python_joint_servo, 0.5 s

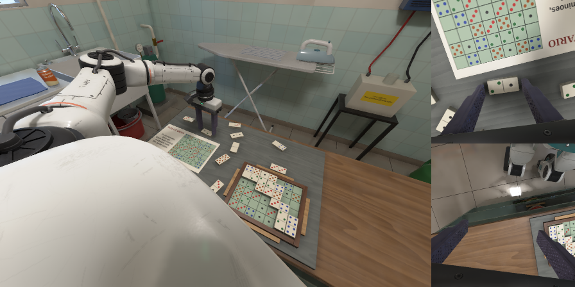R joints 117 52 -90 127 -64 97 -104, 322 -188 271, 0 0 -100, 0 100 0, 128. L joints 85 69 -99 76 92 -76 20, 469 514 44, 0 0 -100, -24 97 0, 68. Torso joints 365. Base. Head 49 46. Camera 123 60 535, 46 52 -72, 75 -66 0
right.servo_j([2.040, 0.904, -1.564, 2.210, -1.113, 1.694, -1.807])
right.gripper.move(0.128)
left.servo_j([1.482, 1.213, -1.735, 1.319, 1.601, -1.320, 0.344])
left.gripper.move(0.068)
torso.move(0.365)
base.move(0.000, 0.000, 0.000)
head.move(0.850, 0.803)

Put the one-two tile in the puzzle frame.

left.servo_j([1.454, 1.203, -1.738, 1.306, 1.601, -1.290, 0.341])
left.gripper.move(0.054)
head.move(0.847, 0.803)
